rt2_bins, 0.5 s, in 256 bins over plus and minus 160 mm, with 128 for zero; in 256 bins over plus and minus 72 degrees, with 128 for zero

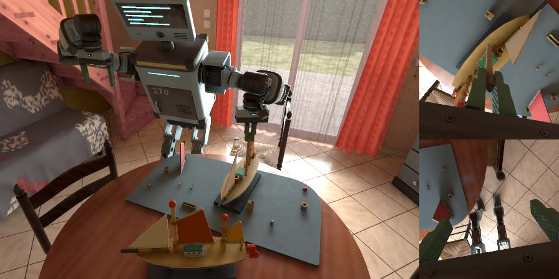R 476 -114 462, 0 0 -100, 0 -100 0, 110. L 461 499 314, 0 1 -100, 35 -94 -1, 10. Base. Camera 1269 603 779, -82 -26 -51, -31 95 1

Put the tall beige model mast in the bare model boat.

0 128 128 128 128 128 128 0 129 105 127 128 128 128 255 128 128 128
